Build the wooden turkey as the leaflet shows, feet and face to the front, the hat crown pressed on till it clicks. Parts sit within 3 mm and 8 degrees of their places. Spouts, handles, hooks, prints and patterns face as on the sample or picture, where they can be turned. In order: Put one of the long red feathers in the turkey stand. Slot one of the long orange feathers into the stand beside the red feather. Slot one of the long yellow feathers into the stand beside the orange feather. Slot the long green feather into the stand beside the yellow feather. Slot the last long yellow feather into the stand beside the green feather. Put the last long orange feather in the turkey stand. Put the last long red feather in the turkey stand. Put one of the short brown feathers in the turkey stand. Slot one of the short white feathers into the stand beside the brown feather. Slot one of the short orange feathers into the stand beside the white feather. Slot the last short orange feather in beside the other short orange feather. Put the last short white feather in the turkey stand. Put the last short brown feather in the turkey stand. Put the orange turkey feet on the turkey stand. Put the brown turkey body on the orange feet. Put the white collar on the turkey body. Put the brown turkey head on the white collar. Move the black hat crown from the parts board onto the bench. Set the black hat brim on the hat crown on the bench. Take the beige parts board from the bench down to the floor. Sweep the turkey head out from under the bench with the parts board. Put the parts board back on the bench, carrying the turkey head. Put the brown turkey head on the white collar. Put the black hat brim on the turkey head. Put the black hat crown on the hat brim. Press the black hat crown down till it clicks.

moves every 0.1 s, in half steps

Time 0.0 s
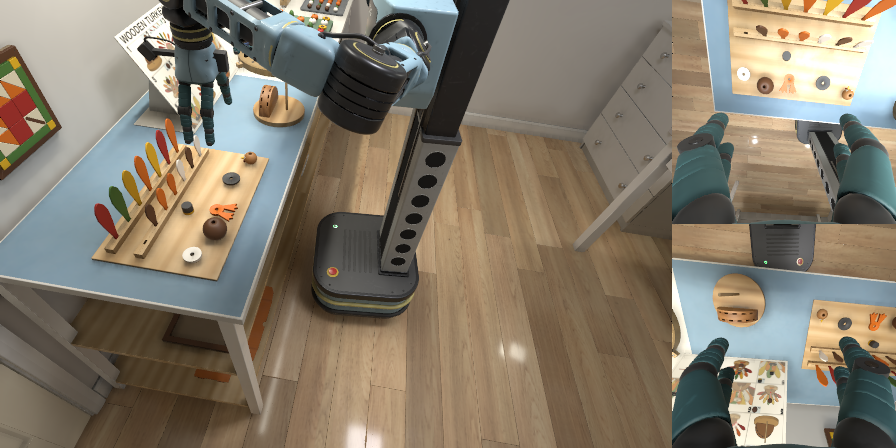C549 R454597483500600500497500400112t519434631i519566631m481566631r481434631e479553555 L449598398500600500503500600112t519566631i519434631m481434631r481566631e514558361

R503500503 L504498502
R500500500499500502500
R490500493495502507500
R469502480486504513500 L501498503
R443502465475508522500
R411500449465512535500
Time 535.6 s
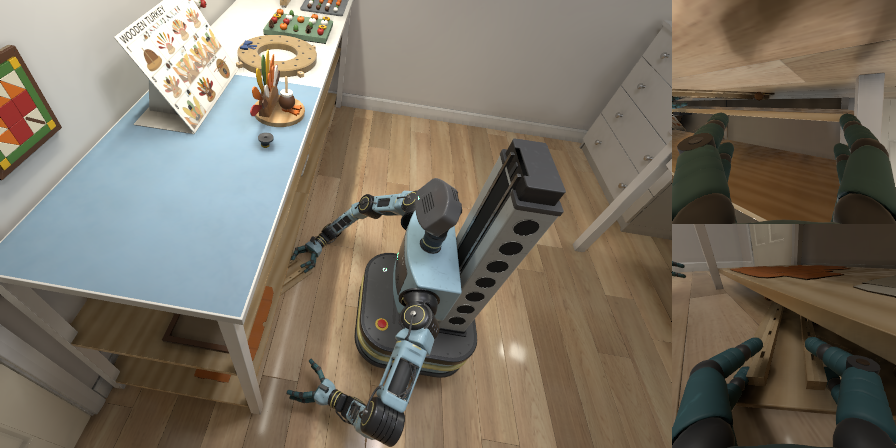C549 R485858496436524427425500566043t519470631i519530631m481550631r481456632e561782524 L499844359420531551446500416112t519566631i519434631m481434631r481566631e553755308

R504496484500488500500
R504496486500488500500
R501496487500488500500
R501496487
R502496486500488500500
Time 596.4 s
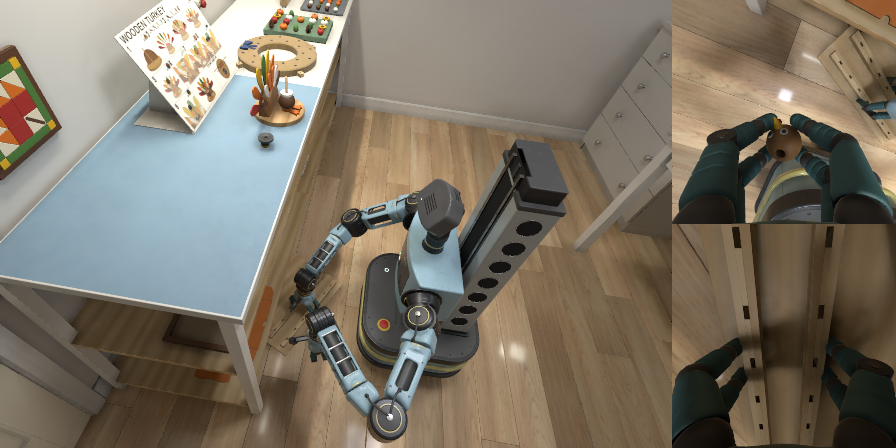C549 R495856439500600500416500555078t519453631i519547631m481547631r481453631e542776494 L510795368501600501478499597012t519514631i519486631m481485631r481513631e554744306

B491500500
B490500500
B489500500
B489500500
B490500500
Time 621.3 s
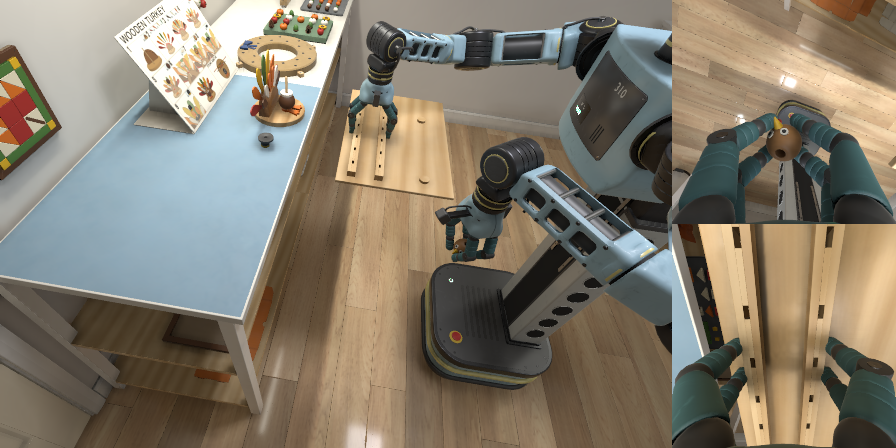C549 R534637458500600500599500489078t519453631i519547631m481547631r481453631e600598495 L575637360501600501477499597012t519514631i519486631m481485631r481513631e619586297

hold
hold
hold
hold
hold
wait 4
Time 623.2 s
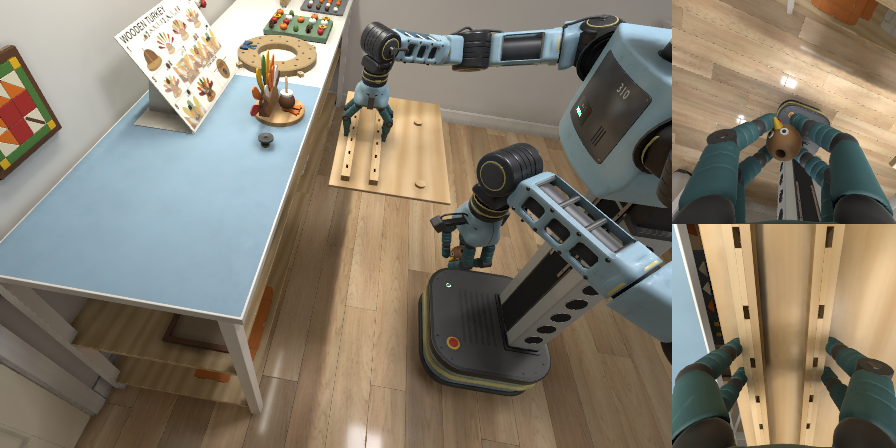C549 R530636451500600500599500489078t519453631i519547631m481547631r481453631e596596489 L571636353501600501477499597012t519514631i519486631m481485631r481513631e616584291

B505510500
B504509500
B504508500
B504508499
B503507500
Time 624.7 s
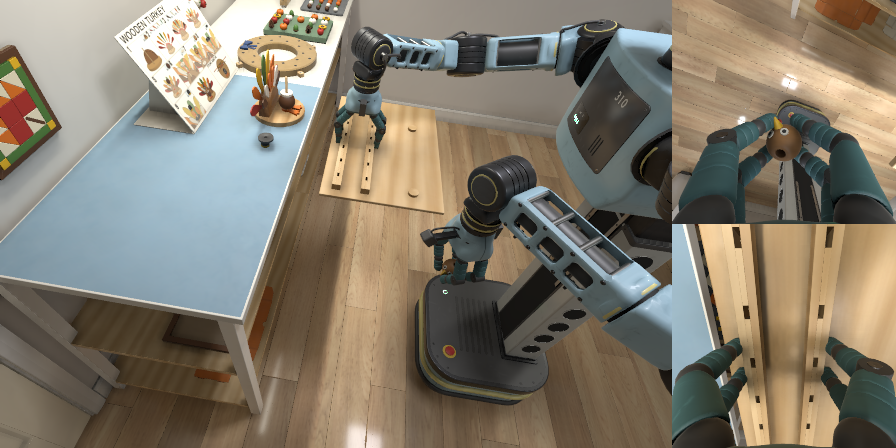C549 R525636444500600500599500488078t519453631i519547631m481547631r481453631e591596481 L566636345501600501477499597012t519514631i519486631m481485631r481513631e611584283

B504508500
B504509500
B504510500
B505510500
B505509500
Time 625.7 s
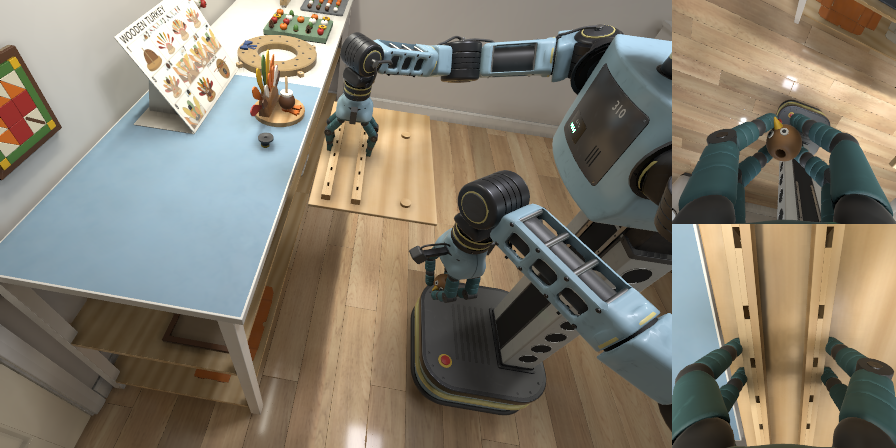C549 R520636435500600500599500488078t519453631i519547631m481547631r481453631e586596473 L560636337501600501477499597012t519514631i519486631m481485631r481513631e605584275

B502504500
B501503500
hold
B500501500
B501502500
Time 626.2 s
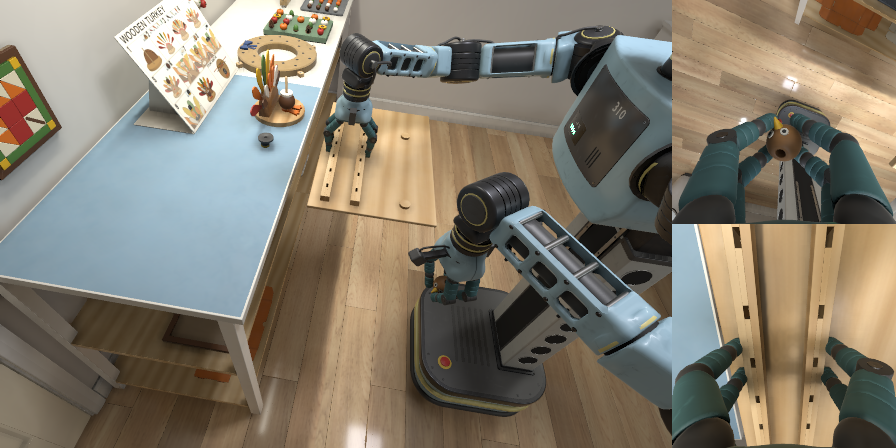C549 R519636434500600500599500488078t519453631i519547631m481547631r481453631e585596472 L560636336501600501477499597012t519514631i519486631m481485631r481513631e605584274

B502503500
B503505500
B503507500
B504508499
B504508499
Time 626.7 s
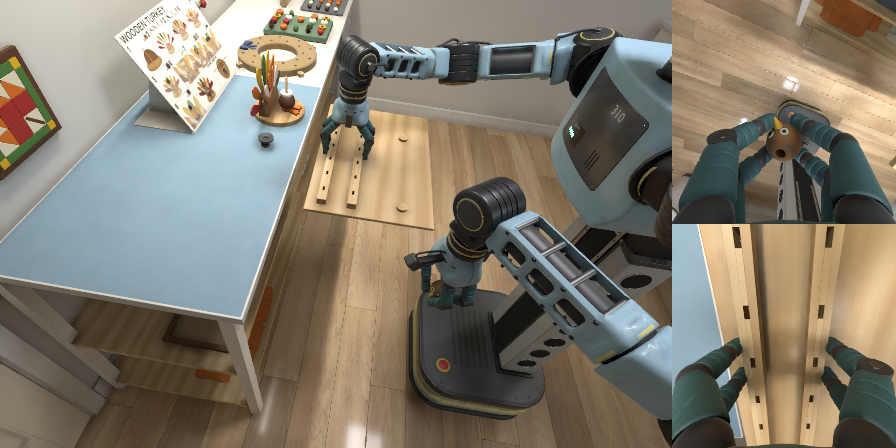C549 R518636432500600500599500488078t519453631i519547631m481547631r481453631e583596469 L558636334501600501478499597012t519514631i519486631m481485631r481513631e603584271

B504509500
B504509500
B505509500
B505509500
B504509500
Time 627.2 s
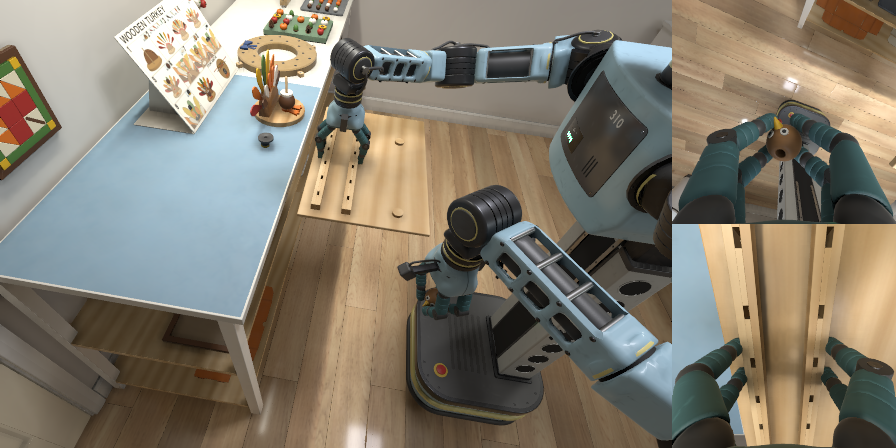C549 R514636427500600500599500488078t519453631i519547631m481547631r481453631e580596465 L555636329501600501478499597012t519514631i519486631m481485631r481513631e600584267

B504509500
B503508500
B503507500
B502505500
B502504500
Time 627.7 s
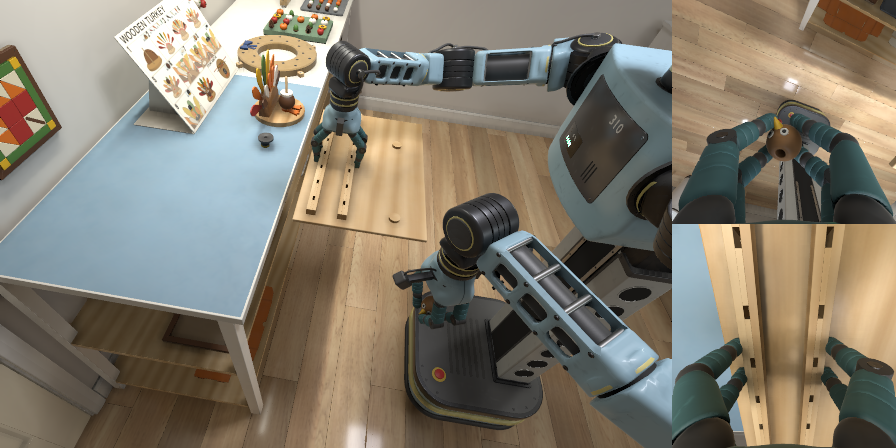C549 R513636424500600500599500488078t519453631i519547631m481547631r481453631e578596461 L553636325501600501478499597012t519514631i519486631m481485631r481513631e598584263

hold
hold
B501501500
B501502500
B502504500
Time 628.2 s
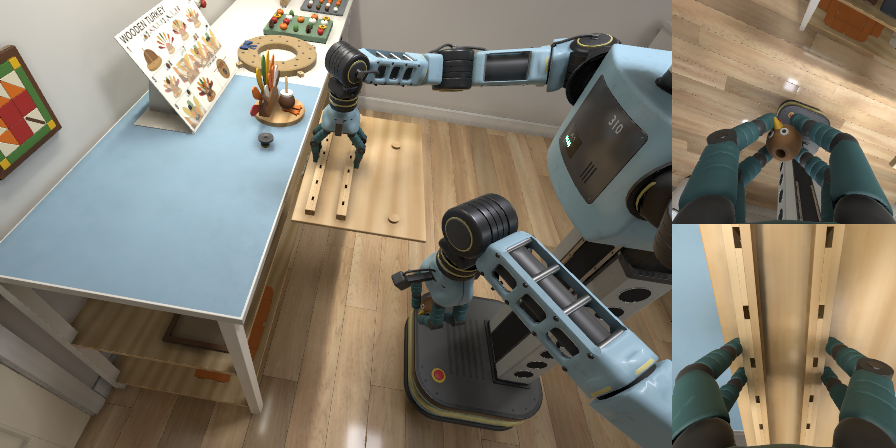C549 R512636423500600500599500488078t519453631i519547631m481547631r481453631e578596460 L552636325501600501478499597012t519514631i519486631m481485631r481513631e597584262

B503505500
B503507500
B503508500
B504509500
B505509500
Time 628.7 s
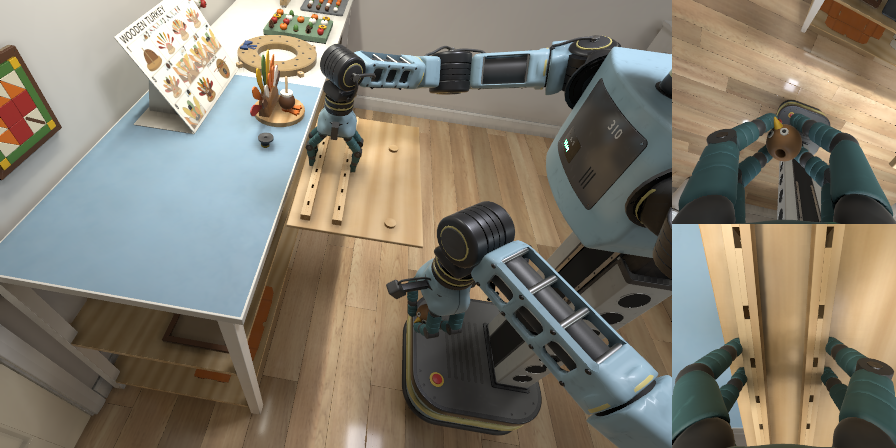C549 R510635419500600500599500488078t519453631i519547631m481547631r481453631e576596457 L550636321500600501478499597012t519514631i519486631m481485631r481513631e595584259

B505509500
B504509500
B504509500
B504509500
B504509500
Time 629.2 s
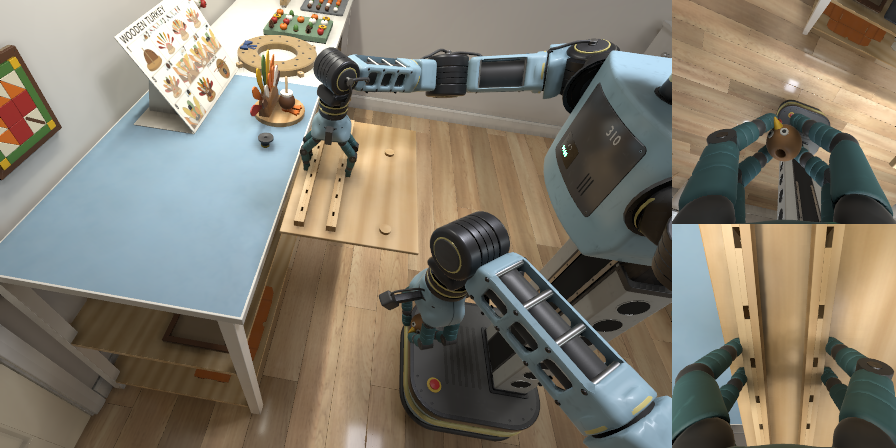C549 R507635415500600500599500488078t519453631i519547631m481547631r481453631e573596453 L547636317500600501478499597012t519514631i519486631m481485631r481513631e592584254

B504508500
B503506500
B502505500
B502504499
hold
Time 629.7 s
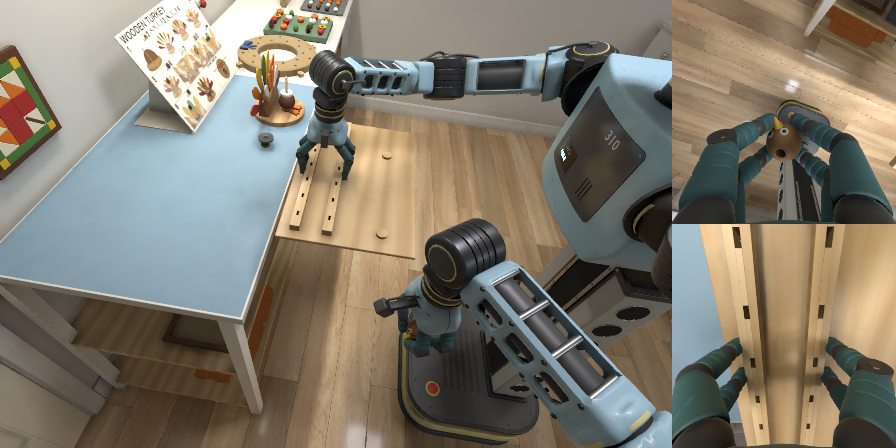C549 R505636412500600500599500488078t519453631i519547631m481547631r481453631e571596450 L546636314501600501478499597012t519514631i519486631m481485631r481513631e590584251

hold
B500501501
B501502500
B502504500
B503506500
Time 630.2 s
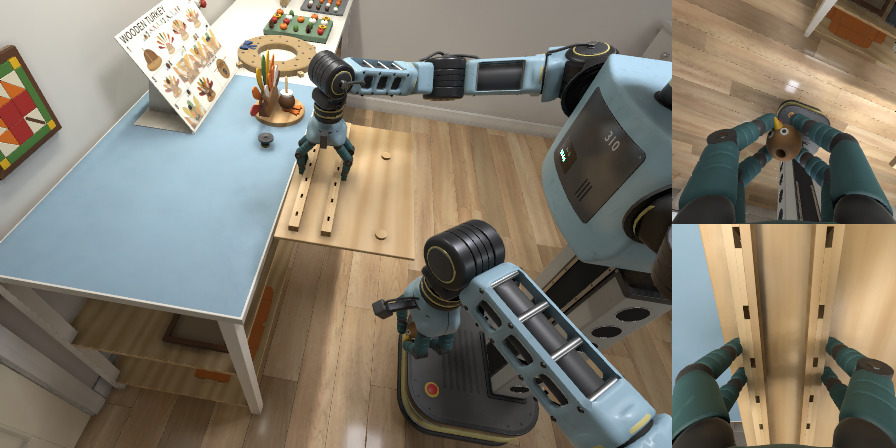C549 R504636411500600500599500488078t519453631i519547631m481547631r481453631e570596449 L545636313500600501478500597012t519514631i519486631m481485631r481513631e589584251

B503507500
B504508500
B504509500
B504509500
B504509500
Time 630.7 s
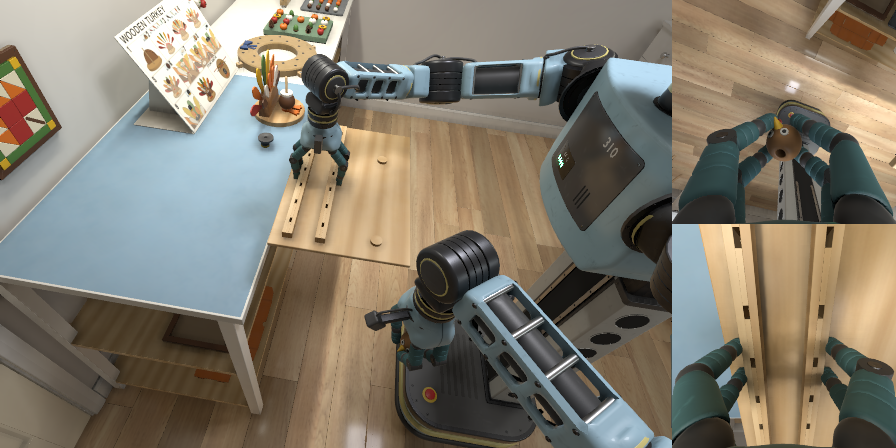C549 R502636408500600500599500488078t519453631i519547631m481547631r481453631e568596445 L542636309501600501478499597012t519514631i519486631m481485631r481513631e587584247

B505509500
B505510500
B504509500
B503508500
B503507500
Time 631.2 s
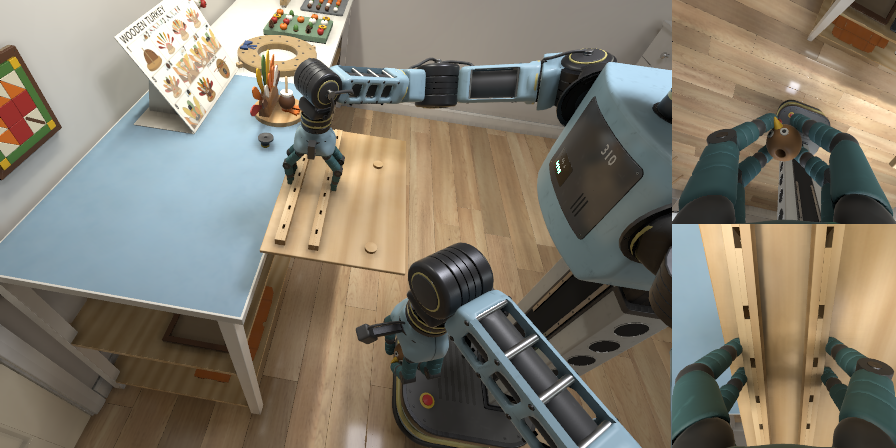C549 R499636403500600500599500488078t519453631i519547631m481547631r481453631e565596440 L539636305501600501478499597012t519514631i519486631m481485631r481513631e584584242

B503506500
B503505500
B502503500
B501502500
hold
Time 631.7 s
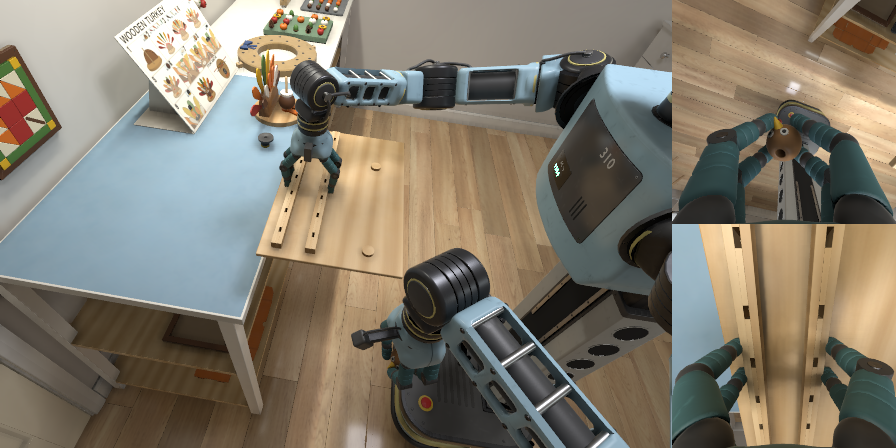C549 R498636401500600500599500488078t519453631i519547631m481547631r481453631e563596438 L538636303501600501478499597012t519514631i519486631m481485631r481513631e583584240

B501503500
B502505500
B504507499
B504507500
B503506500
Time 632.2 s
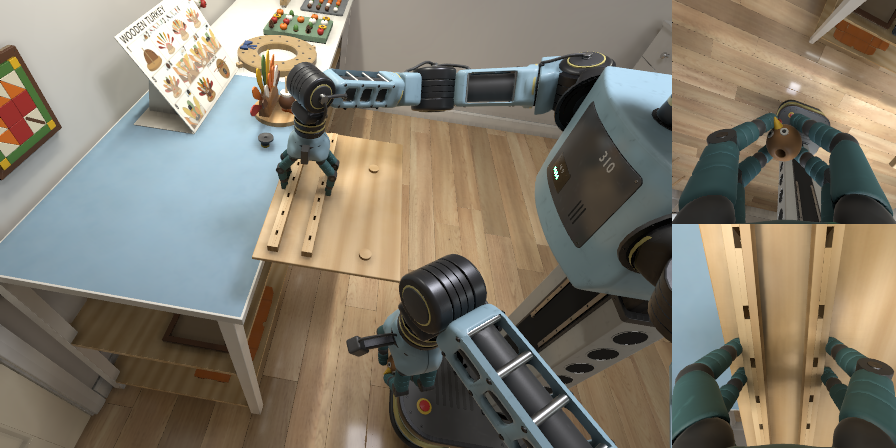C549 R496636398500600500599500488078t519453631i519547631m481547631r481453631e562596436 L536636300501600501478499597012t519514631i519486631m481485631r481513631e581584238

hold
hold
B502500500
B504500500
B505500500
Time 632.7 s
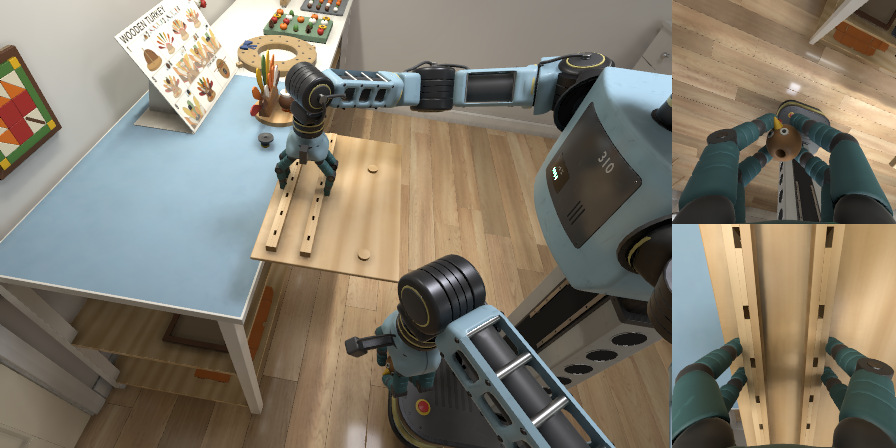C549 R495635398500600500599500488078t519453631i519547631m481547631r481453631e561596435 L535636300500600501478499598012t519514631i519486631m481485631r481513631e580584237

B506500500
B508500500
B509500500
B509500500
B510500500
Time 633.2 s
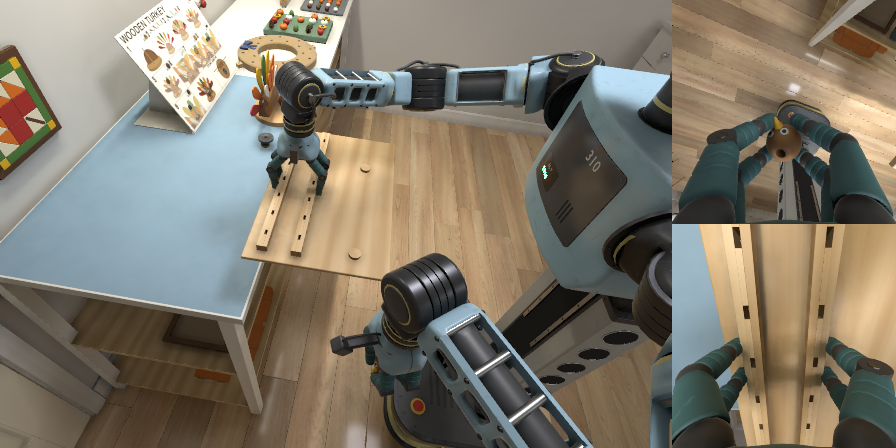C549 R491636399500600500599500488078t519453631i519547631m481547631r481453631e557596436 L531636300501600501478499598012t519514631i519486631m481485631r481513631e576584238

B511500500
B511500500
B510500500
B510500500
B510500500
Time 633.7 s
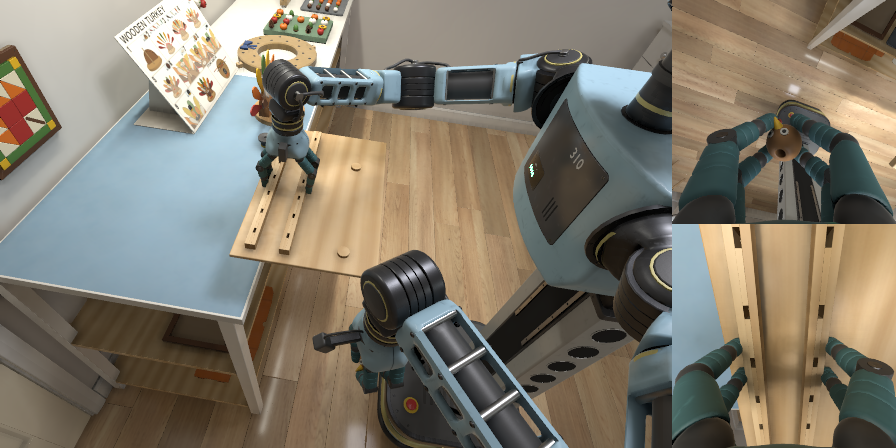C549 R486636399500600500599500488078t519453631i519547631m481547631r481453631e551596437 L526636301501600501478499598012t519514631i519486631m481485631r481513631e570584238

B509500500
B508500500
B507500500
B505499500
B503499500
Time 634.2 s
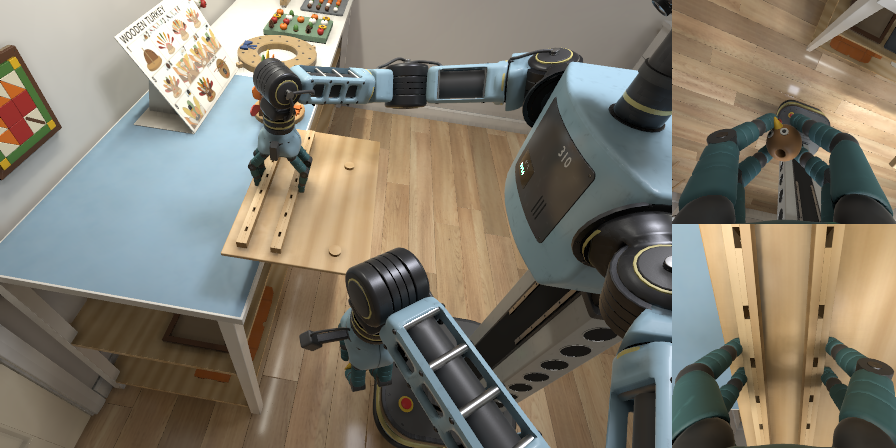C549 R481636400500600500599500488078t519453631i519547631m481547631r481453631e547596437 L522636302501600501478499598012t519514631i519486631m481485631r481513631e566584239

B502500500
hold
B501500500
B503500500
B505500500
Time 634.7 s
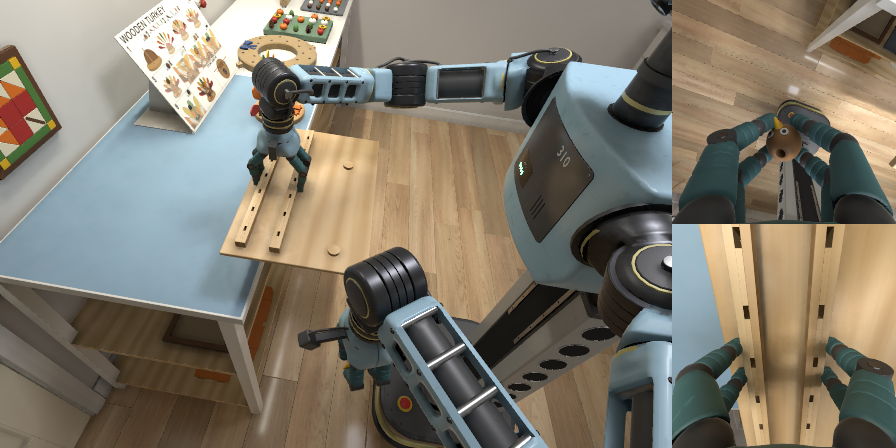C549 R481635400500600500599500488078t519453631i519547631m481547631r481453631e546596437 L521636302500600501478499598012t519514631i519486631m481485631r481513631e565584239

B506500500
B507500500
B508500500
B509500500
B510500500
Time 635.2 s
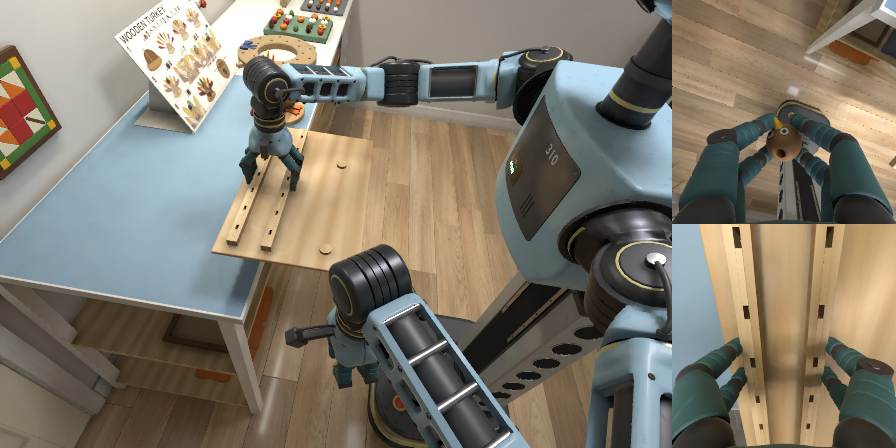C549 R476636401500600500599500488078t519453631i519547631m481547631r481453631e543596438 L517636302501600501478499598012t519514631i519486631m481485631r481513631e562584240

B511500500
B511500500
B510500500
B510500500
B509500500
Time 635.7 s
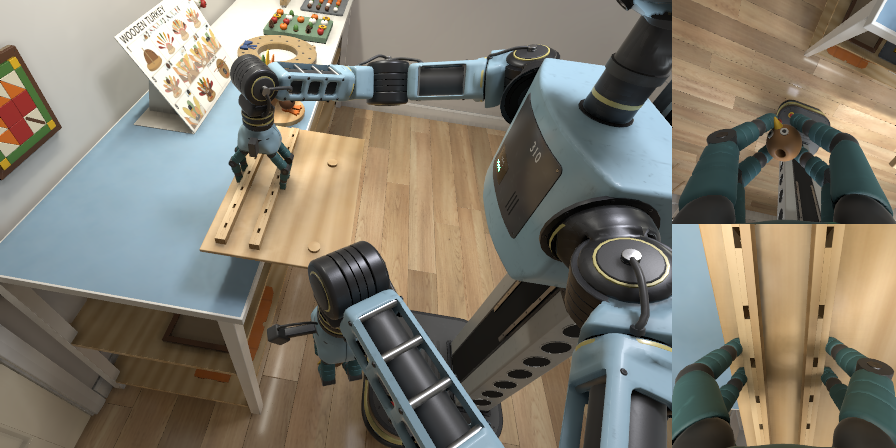C549 R471636401500600500599500488078t519453631i519547631m481547631r481453631e537596438 L511636303501600501478499598012t519514631i519486631m481485631r481513631e556584240

B509500500
B508500500
B506500500
B504500500
B503500500
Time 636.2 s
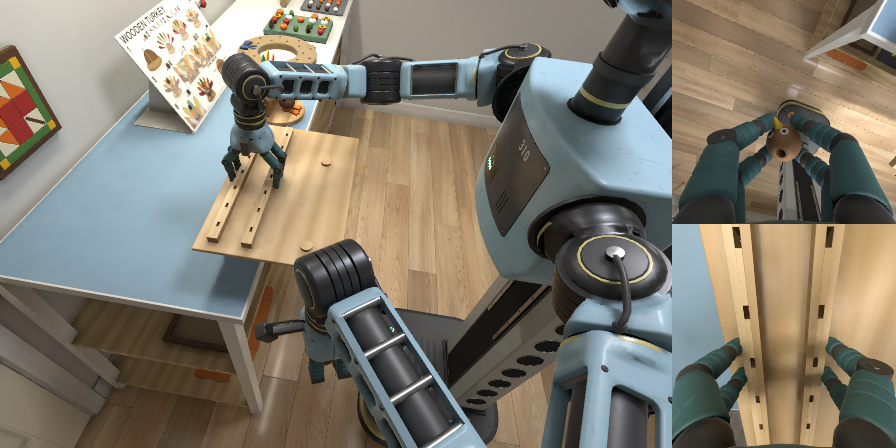C549 R468636402500600500599500488078t519453631i519547631m481547631r481453631e534596439 L508636304501600501478499598012t519514631i519486631m481485631r481513631e553584241

hold
B501500500
B502500500
B504500500
B505499500
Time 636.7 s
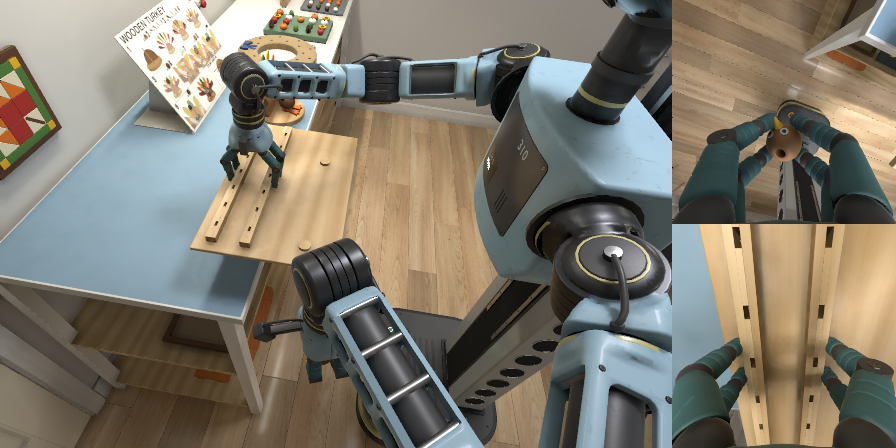C549 R466635402500600500599500488078t519453631i519547631m481547631r481453631e532596439 L507636304500600501478499598012t519514631i519486631m481485631r481513631e551584241

B506499499
B508500500
B509500500
B510500500
B510500500
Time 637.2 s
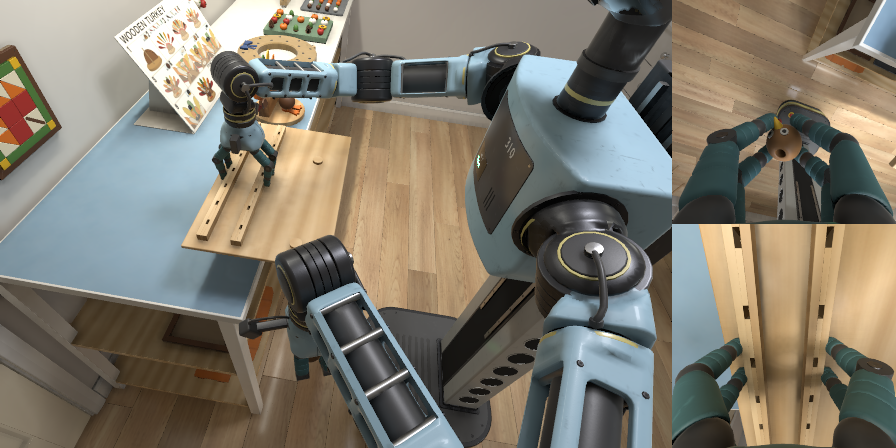C549 R463636403500600500599500488078t519453631i519547631m481547631r481453631e528596440 L503636304501600501478499598012t519514631i519486631m481485631r481513631e547584242

B511500500
B511500500
B510500500
B509500500
B509500500
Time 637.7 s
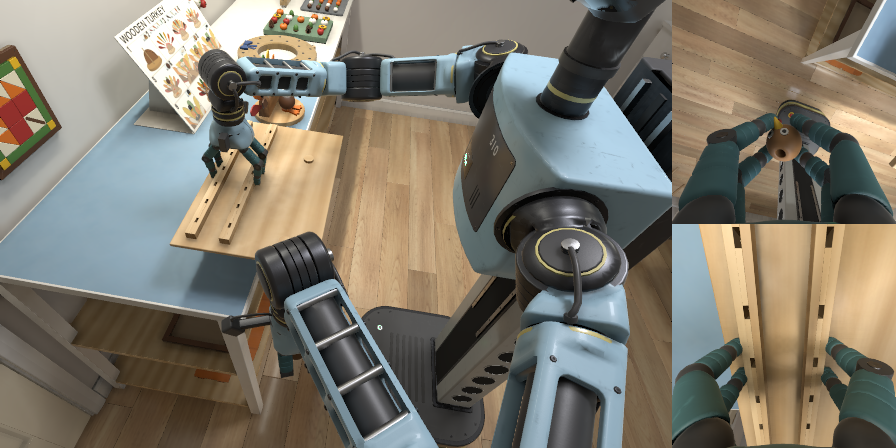C549 R457636404500600500599500488078t519453631i519547631m481547631r481453631e523596441 L497636305501600501478499598012t519514631i519486631m481485631r481513631e542584242

B508500500
B507500500
B505500500
B504500500
hold
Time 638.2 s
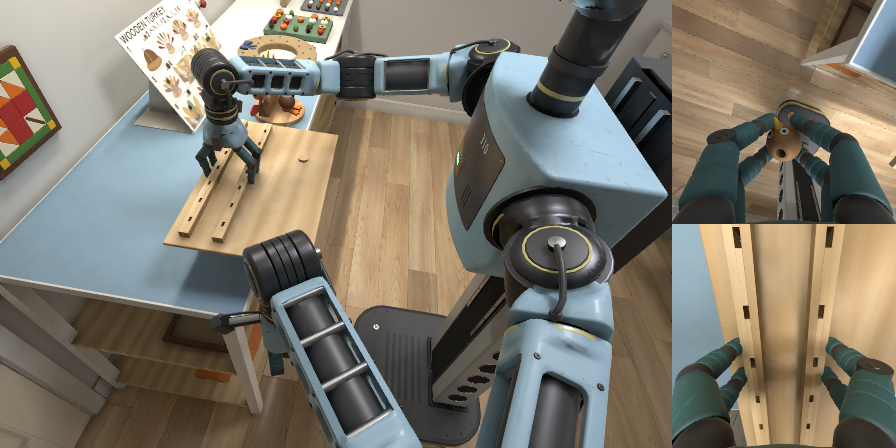C549 R454636404500600500599500488078t519453631i519547631m481547631r481453631e520596441 L494636306501600501478499598012t519514631i519486631m481485631r481513631e539584243

hold
B501500500
B503500500
Ri501446485m501448486r501550486 B505500500
B507500500
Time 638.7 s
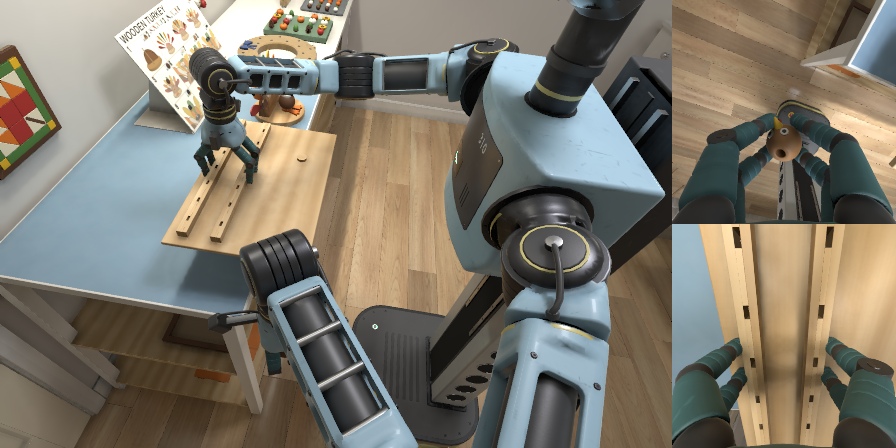C549 R452636404500600500599500488078t519453631i519547631m481547631r481453631e518596441 L493636306501600501478499598012t519514631i519486631m481485631r481513631e537584243

B508500500
B509500500
B509500500
B510500500
B510500500
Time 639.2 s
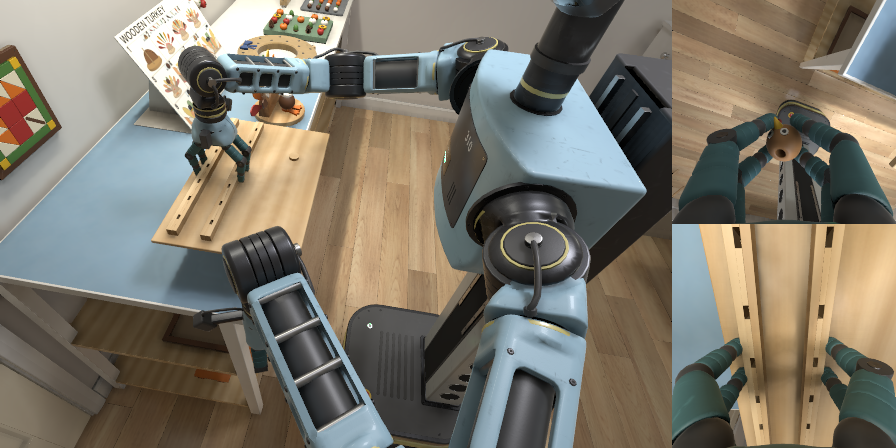C549 R448635405500600500599500488078t519453631i519547631m481547631r481453631e514596442 L488636306500600501478499598012t519514631i519486631m481485631r481513631e533584244

B511500500
B510500500
B510500500
B509500500
B508499500
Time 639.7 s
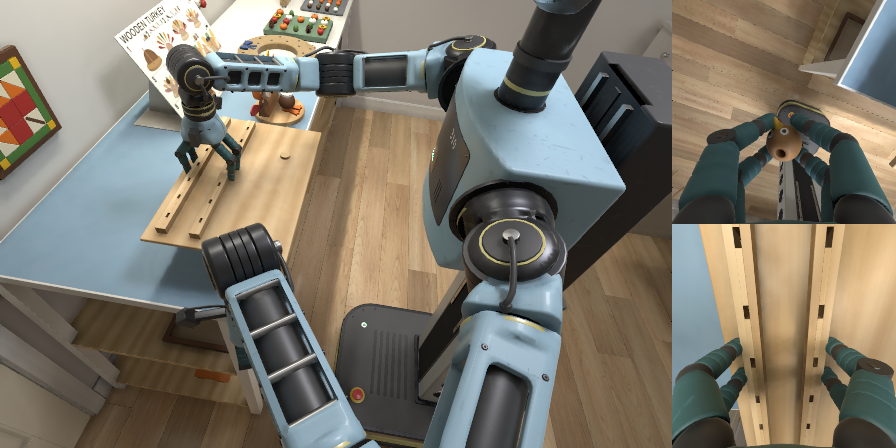C549 R442636405500600500599500488078t519453631i519547631m481547631r481453631e509596443 L483636307501600501478499598012t519514631i519486631m481485631r481513631e527584244

B507499500
B505500500
B504500500
hold
hold
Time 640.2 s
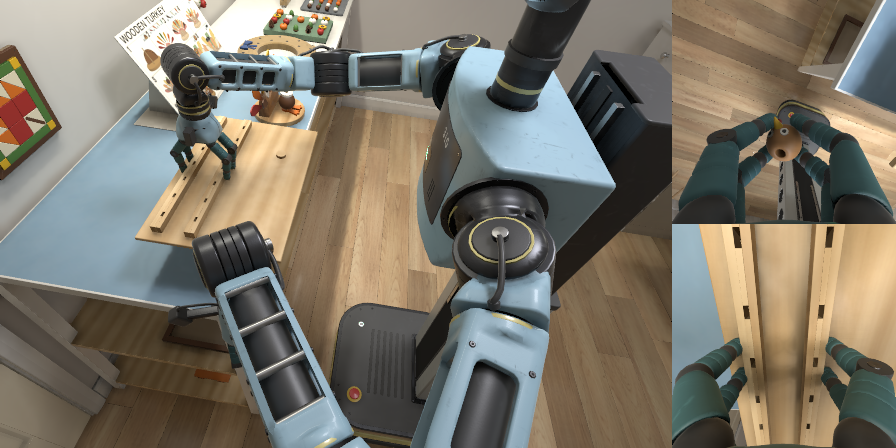C549 R440636406500600500599500488078t519453631i519547631m481547631r481453631e506596443 L481636308501600501478499598012t519514631i519486631m481485631r481513631e525584245

B501500500
B503500499
B505500500
B507500500
B508500500
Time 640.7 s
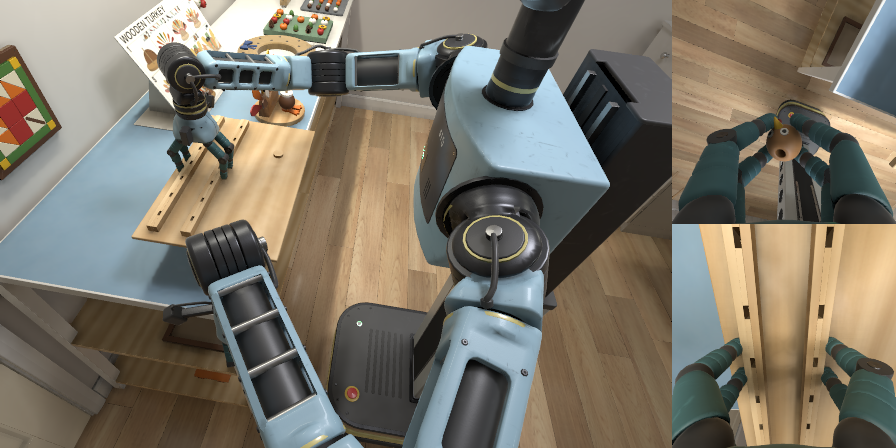C549 R439636406500600500599500488078t519453631i519547631m481547631r481453631e504596443 L479636308501600501478499598012t519514631i519486631m481485631r481513631e523584245

B509500500
B509500500
B510500500
B510500500
B511500500
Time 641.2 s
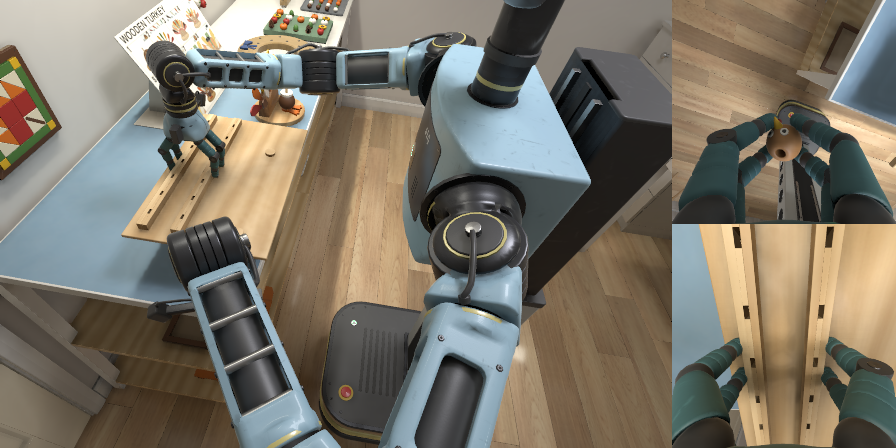C549 R433636407500600500599500488078t519453631i519547631m481547631r481453631e499596444 L473636309501600501478499598012t519514631i519486631m481485631r481513631e518584246

B510500500
B510500500
B509500500
B508500500
B506500500
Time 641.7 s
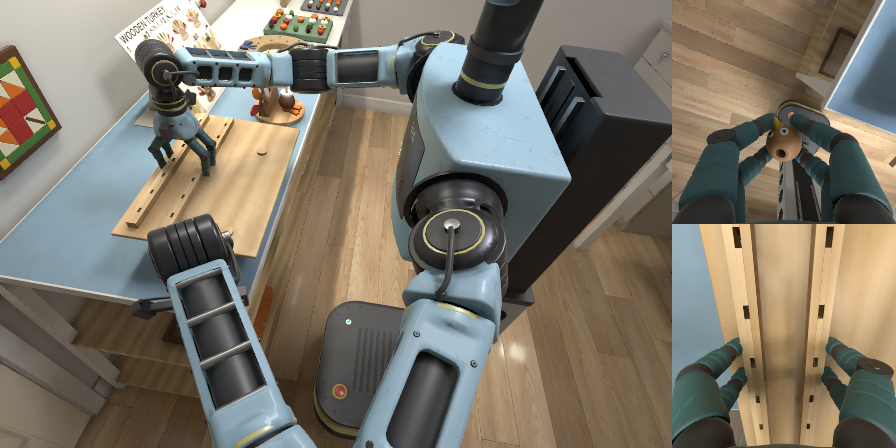C549 R428636408500600500599500488078t519453631i519547631m481547631r481453631e495596445 L469636309501600501478499598012t519514631i519486631m481485631r481513631e513584246

B505500500
B504500500
hold
hold
B501500500
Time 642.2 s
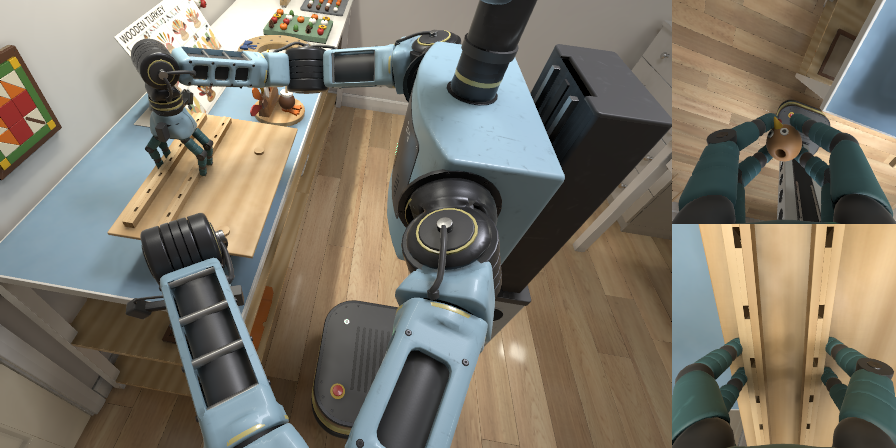C549 R427636408500600500599500488078t519453631i519547631m481547631r481453631e493596445 L467636309501600501478499598012t519514631i519486631m481485631r481513631e512584247

B503500500
B505500500
B507500500
B508500500
B509500500
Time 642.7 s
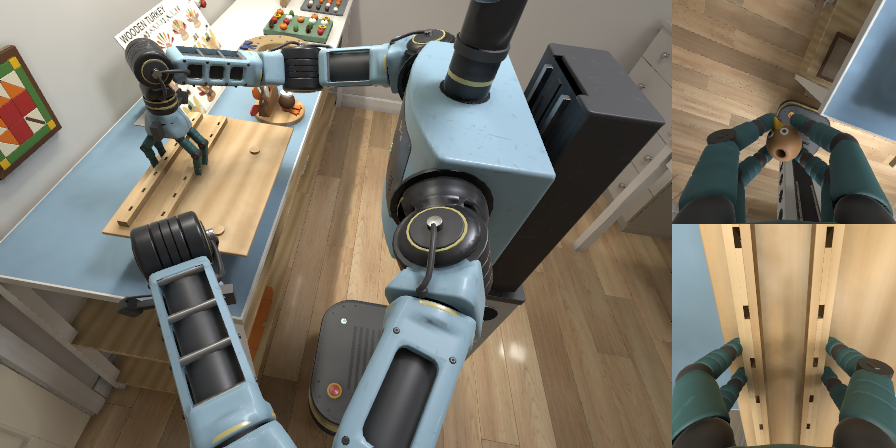C549 R424636408500600500599500488078t519453631i519547631m481547631r481453631e490596445 L464636310501600501478499598012t519514631i519486631m481485631r481513631e509584247

B510500500
B511500500
B511500500
B510500500
B510500500
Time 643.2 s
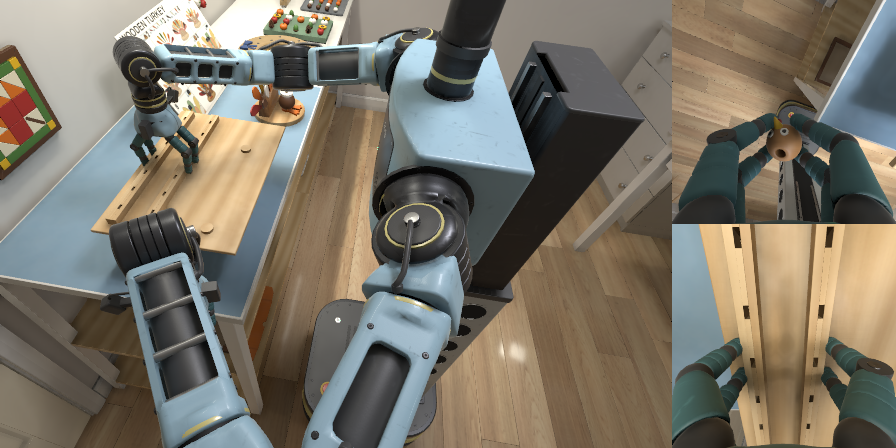C549 R418636409500600500599500488078t519453631i519547631m481547631r481453631e485596446 L459636311501600501478499598012t519514631i519486631m481485631r481513631e503584248

B509500500
B509500500
B508500500
B506499500
B504499500
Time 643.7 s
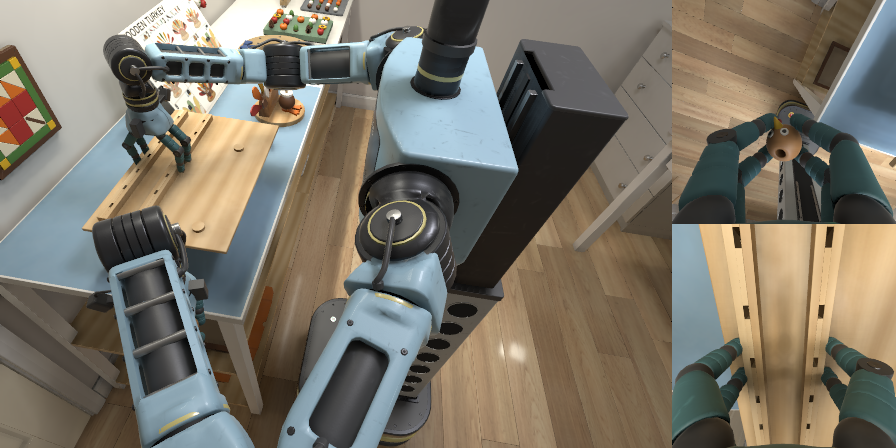C549 R414636410500600500599500488078t519453631i519547631m481547631r481453631e481596447 L455636311501600501478499598012t519514631i519486631m481485631r481513631e499584248

B503500500
Ri501446485m501448486r501550486
Ri501446485m501448486r501550486 B501500500
Ri501446485m501448486r501550486 B503500500
Ri501446485m501448486r501550486 B505500500
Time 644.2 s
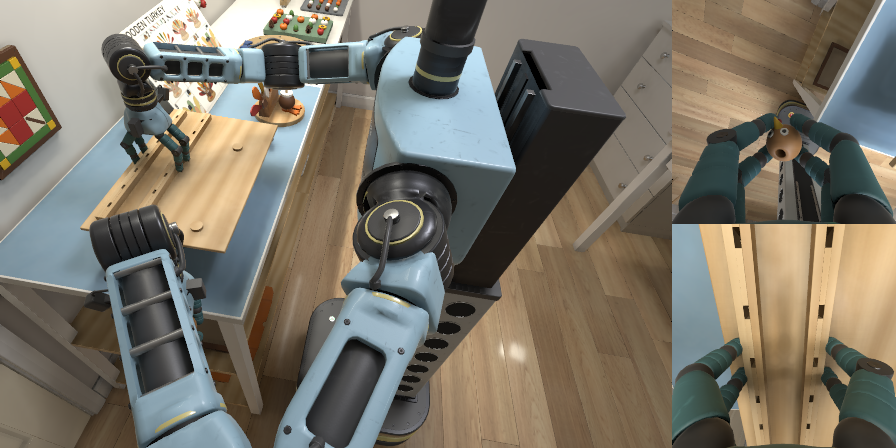C549 R414635410500600500599500488078t519453631i519547631m481547631r481453631e479596447 L454636311500600501478499598012t519514631i519486631m481485631r481513631e498584249

Ri501446485m501448486r501550486 B507500499
Ri501446485m501448486r501550486 B508500499
Ri501446485m501448486r501550486 B510500500
Ri501446485m501448486r501550486 B510500501
Ri501446485m501448486r501550486 B510500500
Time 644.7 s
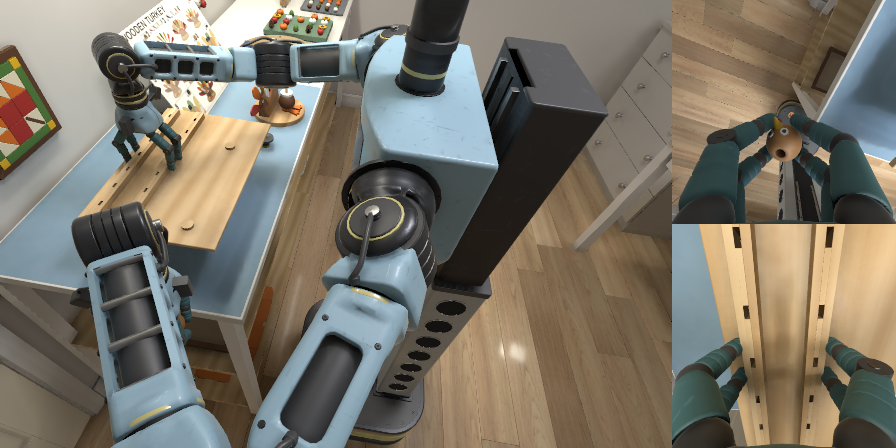C549 R409636410500600500599500488078t519453631i519547631m481547631r481453631e475596447 L449636312501600501478499598012t519514631i519486631m481485631r481513631e494584249

Ri501446485m501448486r501550486 B509500500
Ri501446485m501448486r501550486 B508500500
Ri501446485m501448486r501550486 B507500500
Ri501446485m501448486r501550486 B505500500
Ri501446485m501448486r501550486
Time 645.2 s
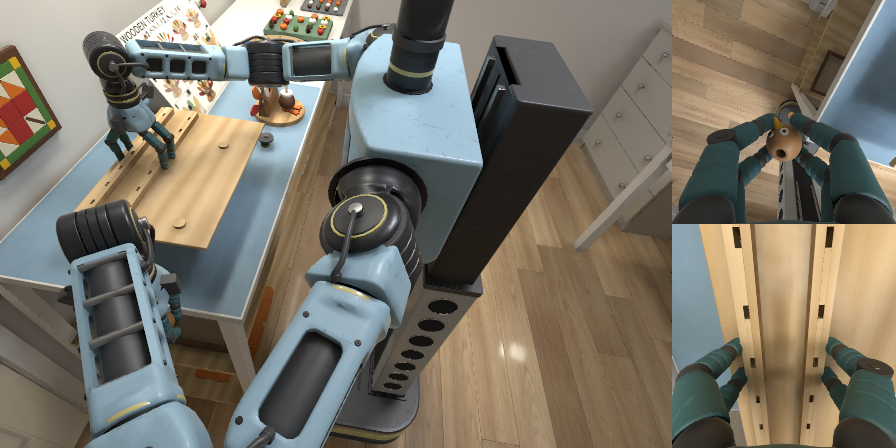C549 R405636411500600500599500488078t519453631i519547631m481547631r481453631e471596448 L445636313501600501478499598012t519514631i519486631m481485631r481513631e490584250

Ri501446485m501448486r501550486
Ri501446485m501448486r501550486
Ri501446485m501448486r501550486
Ri501446485m501448486r501550486
Ri501446485m501448486r501550486
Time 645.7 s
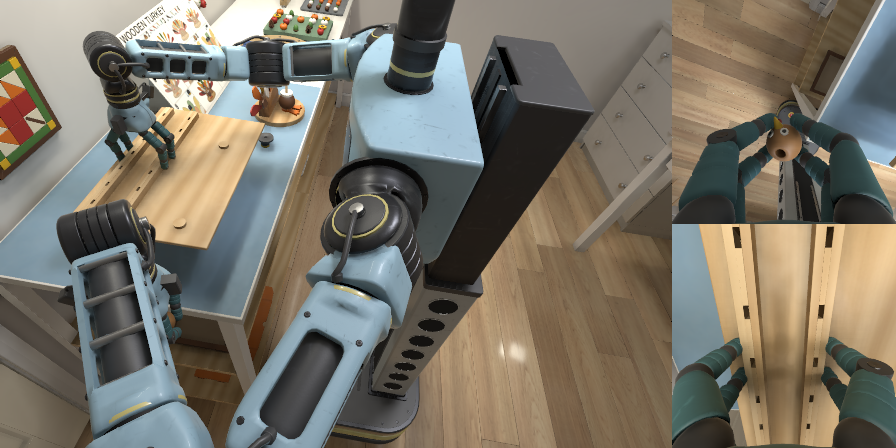C549 R405636411500600500599500488078t519453631i519547631m481547631r481453631e471596448 L445636313501600501478499598012t519514631i519486631m481485631r481513631e490584250

Ri501446485m501448486r501550486
Ri501446485m501448486r501550486
Ri501446485m501448486r501550486
Ri501446485m501448486r501550486
Ri501446485m501448486r501550486
Ri501446485m501448486r501550486
Ri501446485m501448486r501550486
Ri501446485m501448486r501550486
R504498502i501446485m501448486r501550486 L503498503
R504512500i501446485m501448486r501550486 L498498514
R504532500i501446485m501448486r501550486 L495496528
R504552500i501446485m501448486r501550486 L489494545
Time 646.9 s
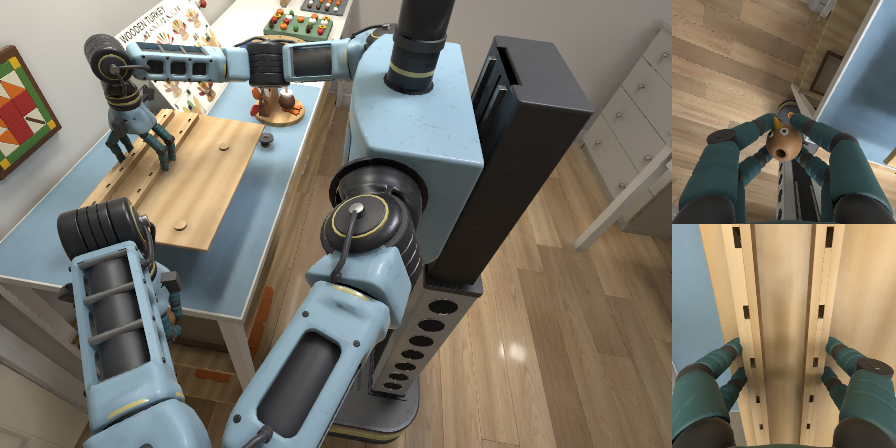C549 R405638411500600500599500488078t519453631i519547631m481547631r481453631e471597448 L445636314501600501478499598012t519514631i519486631m481485631r481513631e488584251

R504568500i501446485m501448486r501550486 L487492557
R504574500499502497500i501446485m501448486r501550486 L485492567
R505580498i501446485m501448486r501550486 L483492571
R505578498i501446485m501448486r501550486 L482492573
R505578498i501446485m501448486r501550486 L482492573
